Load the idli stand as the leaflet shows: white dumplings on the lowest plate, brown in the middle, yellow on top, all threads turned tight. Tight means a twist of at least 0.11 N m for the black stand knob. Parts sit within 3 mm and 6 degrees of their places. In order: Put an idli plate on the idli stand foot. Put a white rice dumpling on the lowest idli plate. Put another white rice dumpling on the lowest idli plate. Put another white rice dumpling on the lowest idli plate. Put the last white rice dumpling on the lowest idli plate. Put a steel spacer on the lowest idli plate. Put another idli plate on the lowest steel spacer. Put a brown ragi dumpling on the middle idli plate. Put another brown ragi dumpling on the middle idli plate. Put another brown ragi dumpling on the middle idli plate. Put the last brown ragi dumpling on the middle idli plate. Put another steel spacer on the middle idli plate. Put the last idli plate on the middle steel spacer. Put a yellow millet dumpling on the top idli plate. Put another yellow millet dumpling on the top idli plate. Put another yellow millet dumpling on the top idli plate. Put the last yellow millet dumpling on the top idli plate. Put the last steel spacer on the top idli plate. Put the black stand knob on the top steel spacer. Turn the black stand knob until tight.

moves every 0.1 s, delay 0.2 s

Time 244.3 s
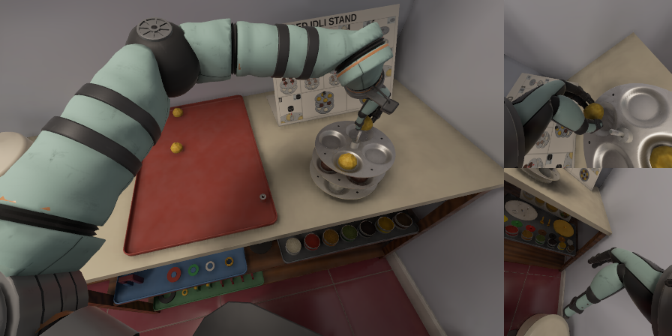C553 R613609239492600496538507592080t513490603i518589604m503590605e607506174 L559587345500600500420500440028t513482604i520441605m505441605e467532319 E522541

hold
L498498500
L497498500
Lt499494499i500503500m500503500
hold
hold
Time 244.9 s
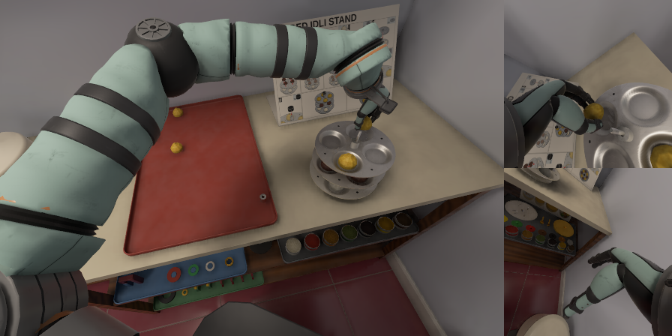C553 R613609239492600496538507592080t513490603i518589604m503590605e607506174 L559587345500600500420500440028t513482604i520441605m505440605e467532319 E522541

hold
L499506499
L499514499
L499514499
L499510499t500495499i500502500m500503499
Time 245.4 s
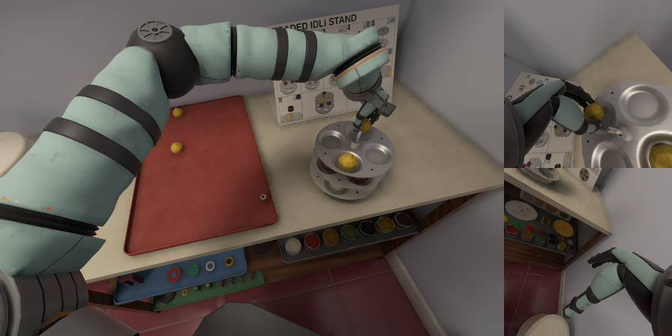C553 R613609239492600496538507592080t513490603i518589604m503590605e607506174 L559589345500600500420500440028t512482604i520441605m505440606e467533319 E522541

Lt500498500i500501500m500501500
L498500499t500501500i500499500m500499500
Lt500501500m500498500
Lt500502500i500498500m500498500
Lt500502500i500497500m500497500
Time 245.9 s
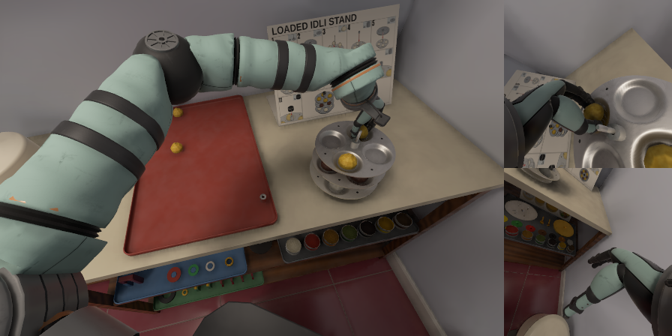C553 R613609239492600496538507592080t513490603i518589604m503590605e607506174 L559593345500600500420500440031t512483605i520440606m505439606e467535319 E522541

Lt500502500m500498500
hold
Lt500502500i500498500m500499500
L499497500t500503500m500498500
L499495500t500504500
L498493499t501503500i500497500m500497500
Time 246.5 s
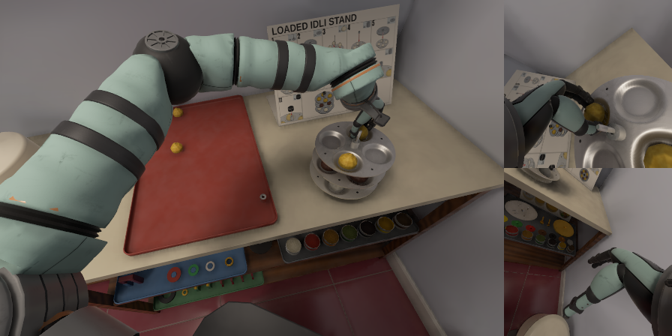C553 R613609239492600496538507592080t513490603i518589604m503590605e607506174 L559593345500600500420500440037t512485605i520436606m505436606e467535319 E522541

L498493499t501501500m500498499
L499495499
hold
hold
L498486499
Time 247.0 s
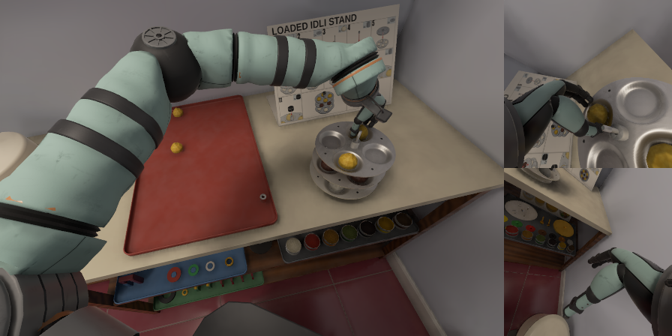C553 R613609239492600496538507592080t513490603i518589604m503590605e607506174 L559591345500600500420500440042t512488605i520433606m505433605e467534319 E522541

L495475501500499500500t500502500i500498500m500498500
L482475508499494499500
L467480517498488498500
L455491524498483497500
L448501527498481497500
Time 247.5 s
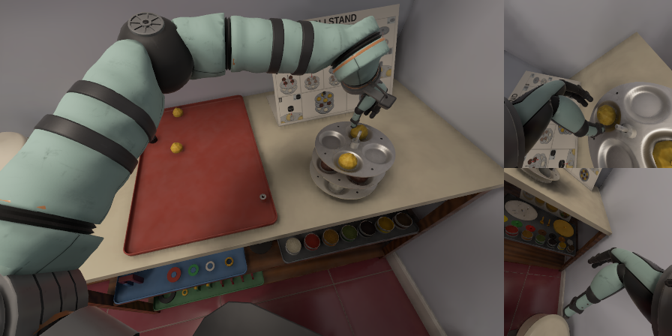C553 R613609239492600496538507592080t513490603i518589604m503590605e607506174 L555584347501600500423500437045t512489605i520432606m505432605e464530319 E522541

L445508527498480497500
L446510527498479497500
L446511526498479497500
L446512525499478497500
L445512523500478497500
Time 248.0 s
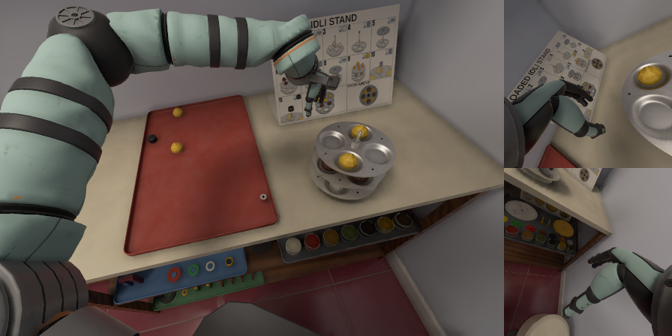C553 R614609238492600496538507592080t513490603i518589604m503590605e607506173 L526585363509600497454502411046t512490605i520431606m505431605e438529321 E522541

L445511523500478496500
L445512523500477496500
L445511522500477496500
L445510522501477496500
L445510522501478497500
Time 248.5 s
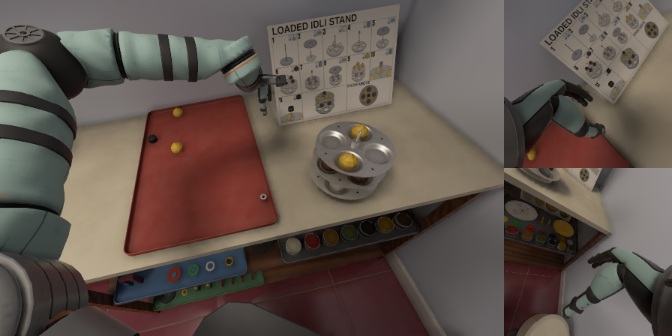C553 R614609239492600496538507592080t513490603i518589604m503590605e608506174 L496593376517599502495503400046t512490605i520431606m505431605e421532318 E522541

L445509522501478497500
L446508523502478497500
L446508524503479497500
L446509524503480497500
L446508525503481497500
